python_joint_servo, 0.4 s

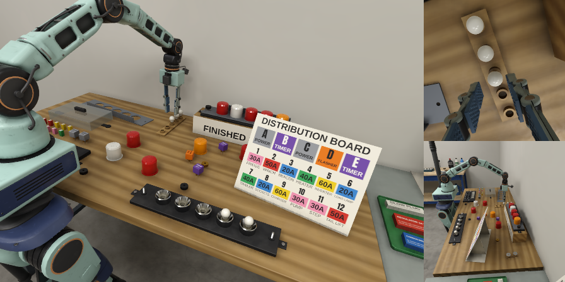R joints 2 58 -8 62 8 61 -6, 667 -63 90, -1 0 -100, -7 -100 0, 38. Torso joints 436. Base. Camera -302 -611 558, 82 29 -49, 37 -93 8
arm.servo_j([0.027, 1.013, -0.140, 1.079, 0.136, 1.071, -0.103])
arm.gripper.move(0.038)
torso.move(0.436)
base.move(0.000, 0.000, 0.000)

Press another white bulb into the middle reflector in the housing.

arm.servo_j([0.032, 1.046, -0.136, 1.084, 0.138, 1.032, -0.107])
